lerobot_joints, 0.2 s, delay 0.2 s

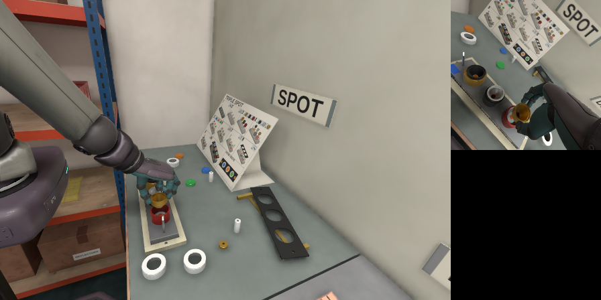R joints 72 35 63 147 24 -20 -64, 364 -3 108, 2 1 -100, 97 25 2, 37, tips 15 20 124, 24 72 126, 6 71 125, -10 42 56, -22 42 51. Torso joints 701. Base. Camera 320 -479 472, 40 81 -43, 91 -40 7
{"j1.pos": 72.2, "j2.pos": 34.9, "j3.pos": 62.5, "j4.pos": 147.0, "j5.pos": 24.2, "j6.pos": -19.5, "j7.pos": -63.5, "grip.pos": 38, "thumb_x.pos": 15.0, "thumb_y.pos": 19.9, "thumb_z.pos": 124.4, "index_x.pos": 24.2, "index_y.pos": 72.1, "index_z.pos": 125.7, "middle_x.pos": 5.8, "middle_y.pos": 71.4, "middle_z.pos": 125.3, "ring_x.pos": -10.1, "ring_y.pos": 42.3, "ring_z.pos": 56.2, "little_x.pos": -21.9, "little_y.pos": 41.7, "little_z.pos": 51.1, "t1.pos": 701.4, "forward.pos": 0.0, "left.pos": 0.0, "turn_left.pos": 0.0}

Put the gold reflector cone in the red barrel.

{"j1.pos": 69.9, "j2.pos": 38.2, "j3.pos": 59.8, "j4.pos": 146.7, "j5.pos": 23.1, "j6.pos": -22.3, "j7.pos": -64.3, "grip.pos": 23, "thumb_x.pos": 16.0, "thumb_y.pos": 34.6, "thumb_z.pos": 121.5, "index_x.pos": 23.0, "index_y.pos": 64.2, "index_z.pos": 124.3, "middle_x.pos": 5.9, "middle_y.pos": 64.5, "middle_z.pos": 123.5, "ring_x.pos": -10.5, "ring_y.pos": 41.8, "ring_z.pos": 56.6, "little_x.pos": -21.5, "little_y.pos": 41.8, "little_z.pos": 51.2, "t1.pos": 701.3, "forward.pos": -0.1, "left.pos": -0.1, "turn_left.pos": 0.0}
